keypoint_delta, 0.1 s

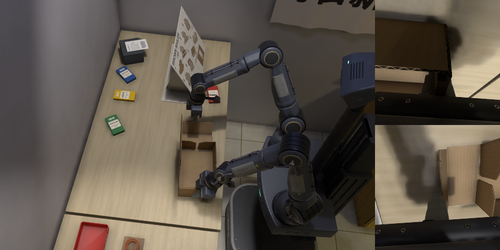R 115 1413 1040, -1 99 -13, -1 -13 -99, 0. L 115 1464 688, -46 89 0, -2 -1 -100, 9. Base. Camera 1485, 5 81 58, 100 -6 0

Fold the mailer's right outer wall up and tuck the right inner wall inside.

R500516474500500507500499498 L501507500498498504498498495 B500500500
